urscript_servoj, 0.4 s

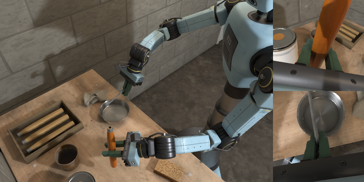R joints 61 14 -70 87 -129 76 24, 518 25 132, 31 28 -91, 67 -74 0, 5. L joints 10 -2 25 109 -148 52 -40, 552 350 172, 96 -6 -27, -9 -99 -8, 26. Torso joints 415. Camera 423 739 873, 4 -70 -71, -100 -5 0
servoj([1.0683, 0.2469, -1.2262, 1.5099, -2.2480, 1.3307, 0.4111]) # right
rq_move(243) # right
servoj([0.1762, -0.0424, 0.4331, 1.9014, -2.5883, 0.9131, -0.7044]) # left
rq_move(194) # left
set_torso([0.415])

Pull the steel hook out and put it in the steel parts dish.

servoj([1.0524, 0.2058, -1.2365, 1.4212, -2.2996, 1.2902, 0.4519]) # right
rq_move(254) # right
servoj([0.1560, -0.0470, 0.4687, 1.7992, -2.5082, 0.8322, -0.7329]) # left
rq_move(255) # left
